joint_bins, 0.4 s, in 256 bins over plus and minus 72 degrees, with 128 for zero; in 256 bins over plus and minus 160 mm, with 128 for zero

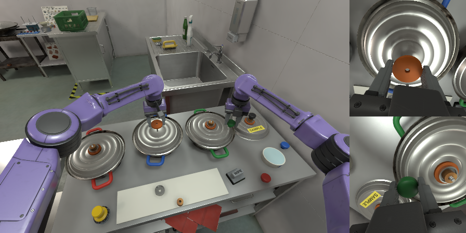R joints 85 41 96 67 -58 -112 -101, 620 -295 160, 0 0 -100, 28 96 0, 38. L joints 100 7 65 51 -38 -95 77, 631 64 160, 0 0 -100, 16 -99 0, 55. Torso joints 763. Base. Camera 132 -3 683, 72 -3 -70, -4 -100 0

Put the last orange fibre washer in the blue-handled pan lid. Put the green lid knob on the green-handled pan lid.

127 106 137 107 122 122 66 77 128 128 128 128 128 128 128 121 129 128 128 128
